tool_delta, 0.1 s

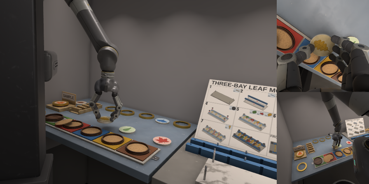R -133 286 877, 0 100 0, 100 0 8, 51, tips 0 -36 176, 30 30 178, 0 38 178, -30 31 178. Base. Camera 358, 1 19 98, 100 -7 0

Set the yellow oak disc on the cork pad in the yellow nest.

R500500500500501500485t500516496i500492498m500489498r500492498 B500500500
